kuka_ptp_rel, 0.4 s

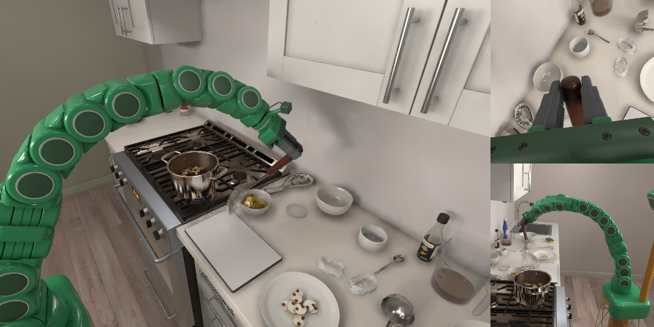R joints 14 10 -1 15 -28 18 -122, 795 -287 1270, 51 -53 -67, -82 -54 -19, 26. Camera 190 -697 1650, 60 62 -51, 72 -69 0

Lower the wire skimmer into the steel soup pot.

PTP_REL {A1 1.39, A2 -3.01, A3 -8.41, A4 2.80, A5 -1.81, A6 -1.39, A7 10.93}
GRIP(24.0)
